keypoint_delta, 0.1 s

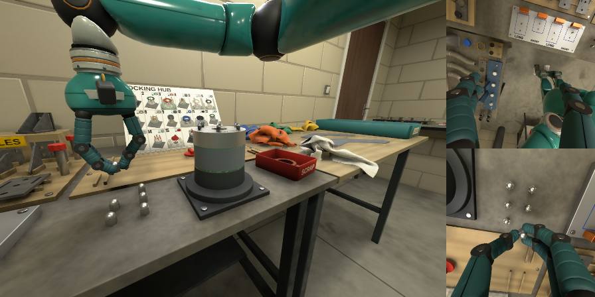R -195 96 257, 0 100 0, -74 0 -68, 2, tips 0 -9 145, 12 11 146, -12 8 147. L -460 -244 -172, 0 100 0, 77 0 64, 126, tips 0 75 145, 12 -74 147, -12 -74 147. Base. Head -40 15. Camera 1018, 0 26 97, 100 0 0

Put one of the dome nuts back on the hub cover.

R524463506491500501509500499t500505498i500495498m500495498 L500500500 B500500500
